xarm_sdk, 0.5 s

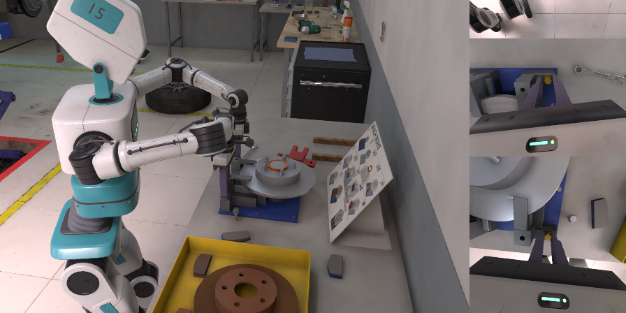R 426 22 79, 0 0 -100, -35 -94 0, 17. L 502 245 79, 0 0 -100, 18 98 0, 28. Base. Camera 281 -1277 909, 12 88 -47, 99 -14 0
right.set_servo_cartesian([426.2, 21.6, 78.6, -179.9, 0.2, -20.5])
right.set_gripper_position(115)
left.set_servo_cartesian([502.3, 245.0, 78.8, -180.0, 0.0, 169.6])
left.set_gripper_position(183)
base.move(0.0, 0.0, 0.0)

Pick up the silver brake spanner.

right.set_servo_cartesian([426.4, 21.1, 93.4, -179.9, 0.1, -20.9])
right.set_gripper_position(188)
left.set_servo_cartesian([502.3, 245.0, 90.8, -180.0, 0.0, 169.3])
left.set_gripper_position(188)
base.move(0.1, 0.0, 0.0)
